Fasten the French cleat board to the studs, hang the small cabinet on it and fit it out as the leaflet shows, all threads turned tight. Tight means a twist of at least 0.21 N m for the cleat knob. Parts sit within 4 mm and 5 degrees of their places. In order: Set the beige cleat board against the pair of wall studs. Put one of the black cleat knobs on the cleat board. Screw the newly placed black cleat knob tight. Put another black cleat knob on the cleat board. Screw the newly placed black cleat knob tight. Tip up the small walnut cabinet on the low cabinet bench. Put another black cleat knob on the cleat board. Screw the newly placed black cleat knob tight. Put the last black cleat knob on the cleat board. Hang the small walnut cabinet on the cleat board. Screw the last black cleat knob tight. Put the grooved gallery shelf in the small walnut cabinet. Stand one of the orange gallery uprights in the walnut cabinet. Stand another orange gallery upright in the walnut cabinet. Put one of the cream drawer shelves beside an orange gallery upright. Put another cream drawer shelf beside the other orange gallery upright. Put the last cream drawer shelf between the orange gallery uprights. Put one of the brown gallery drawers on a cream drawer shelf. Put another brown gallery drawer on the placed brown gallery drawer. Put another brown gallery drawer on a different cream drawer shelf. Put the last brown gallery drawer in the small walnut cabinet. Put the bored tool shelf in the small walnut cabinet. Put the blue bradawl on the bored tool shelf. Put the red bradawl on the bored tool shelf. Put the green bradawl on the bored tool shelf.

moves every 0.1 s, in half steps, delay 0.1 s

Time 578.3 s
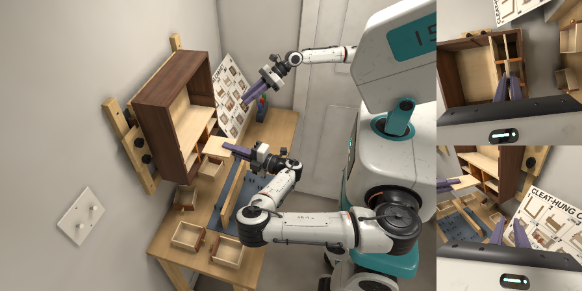C545 R502683497419553474469500595024e631650512 L478684432415500553500600499008e498660335

L488500504
L488500504
L488500504e500490504
L485500506e500490504
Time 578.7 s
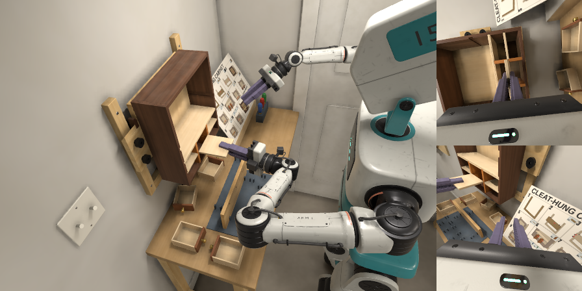C545 R502683497419553474469500595024e631650512 L475684433415500553500600499008e498660335

L481500507
L473498509
L466500513501500502500
L458500515
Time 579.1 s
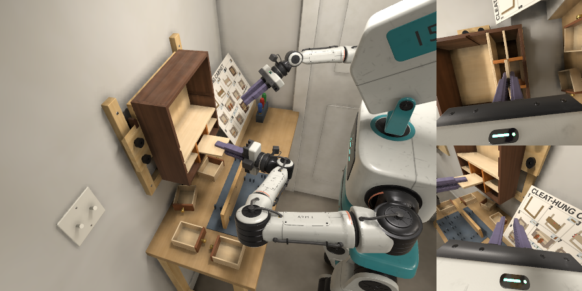C545 R502683497419553474469500595024e631650512 L471684434415501553500600499008e498658335

L455498517
L452498516
L454498515e500492504
L456498516e501492511
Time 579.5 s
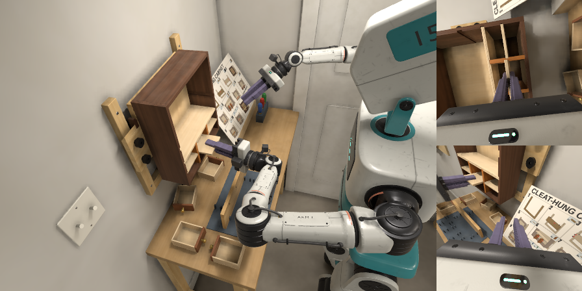C545 R502683497419553474469500595024e631650512 L461684438415500553500600499008e498658335

L463498515
L470498511
L477498507
L483498507
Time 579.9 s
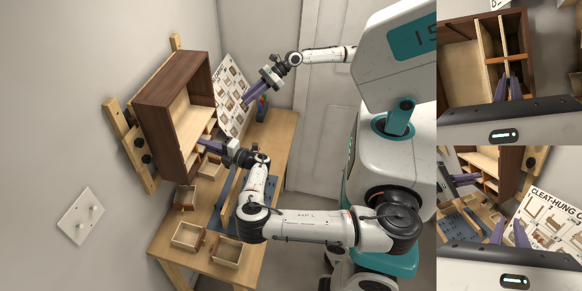C545 R502683497419553474469500595024e631650512 L452684441415500553500600500008e498657336

L487498505
L492498502
hold
hold
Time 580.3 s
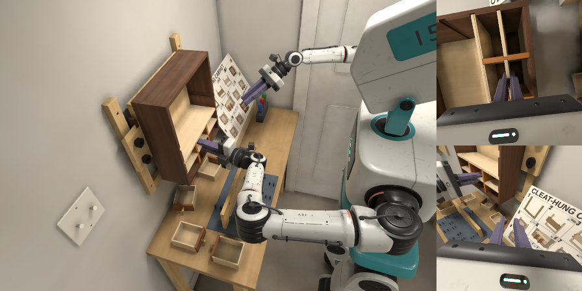C545 R502683497419553474469500595024e631650512 L450684442415500553500600500008e498657337

hold
hold
L498500501500500500517
hold
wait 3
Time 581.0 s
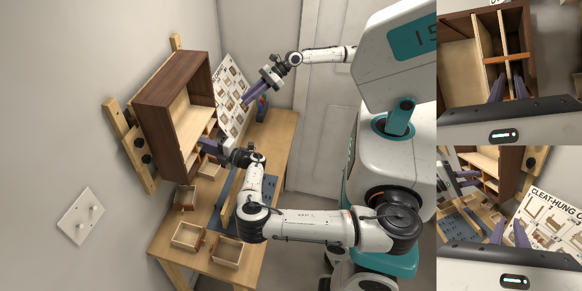C545 R502683497419553474469500595024e631650512 L449684442415500553500600500025e498657337

hold
L504500498
L509500495
L519500488
L528500481
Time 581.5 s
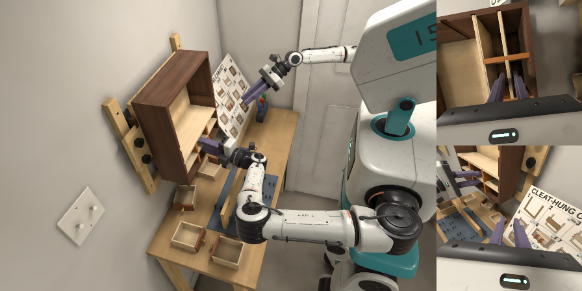C545 R502683497419553474469500595024e631650512 L451684441415500553500600500025e498657336

L536500474e498496488
L544502473498498496500e497492486
L544502473492498493500e496484484
L540502473484498486500
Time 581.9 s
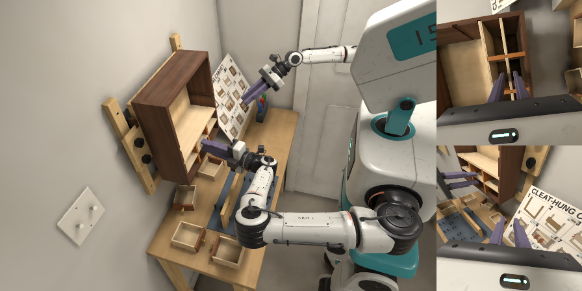C545 R502683497419553474469500595024e631650512 L460684436415502553502600498025e498657333

L535506473477498478508
L529512474469498471500
L523516470461500468500
L519520468458502470500
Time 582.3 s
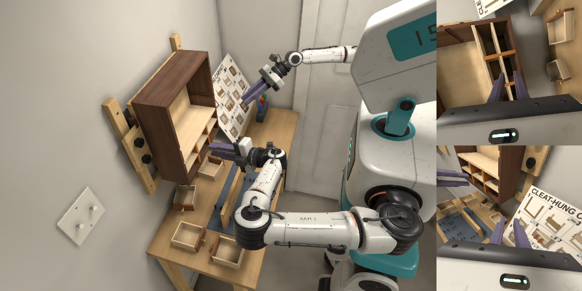C545 R502683497419553474469500595024e631650512 L466686431416523550516597483025e497650329

L514526461458506470500
L508530455457508473500
L502534447456512476500
L498540445457516477500e506464468
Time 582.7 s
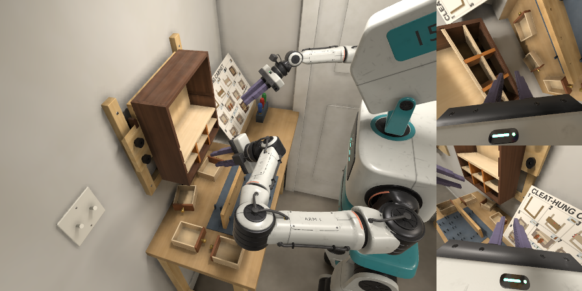C545 R502683497419553474469500595024e631650512 L469692421428558539535578449033e498640324

L494546440458520479500
L490550438457526482500
L487556435459530485500
L480562431462532488500
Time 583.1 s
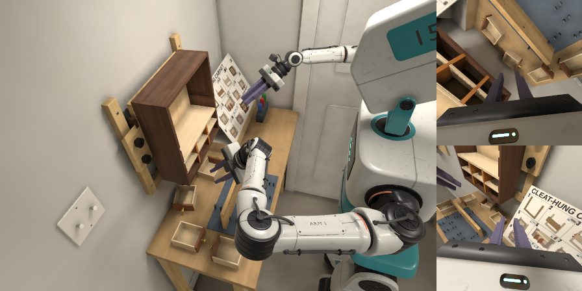C545 R502683497419553474469500595024e631650512 L468700410442576529535555424033e499635317

L479568430463534490500
L478572431465538493500
L476576431469540496500
L477580433471540497500
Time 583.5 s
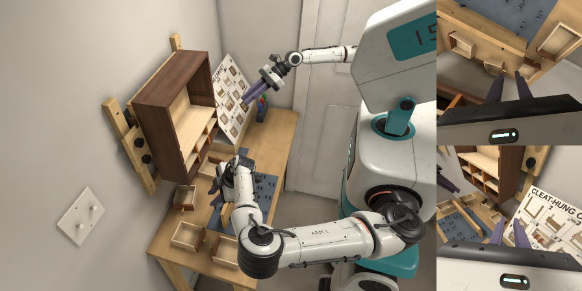C545 R502683497419553474469500595024e631650512 L463717393455587519512527404033e499637309

L479580437474540498500e503520476
L481582438478540500500e504518478
L482578444481536503500e503524480
L487570453484532504500
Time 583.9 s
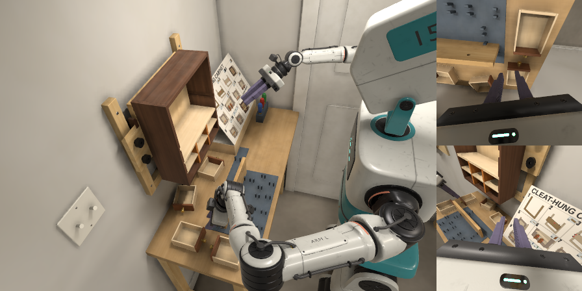C545 R502683497419553474469500595024e631650512 L459733380461591515487510401033e500642303

L490554463488526502500
L493538474492518502500
L495520487496510502500
L500508496
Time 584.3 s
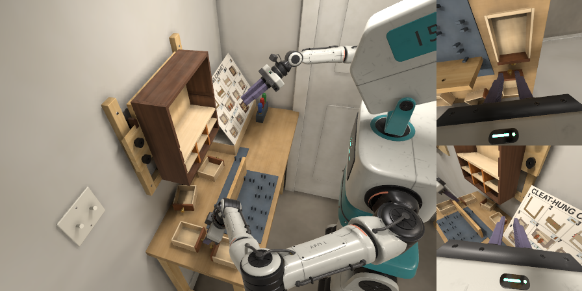C545 R502683497419553474469500595024e631651512 L456745372462591514466500406033e501646300

hold
hold
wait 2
L498504501
L495508503
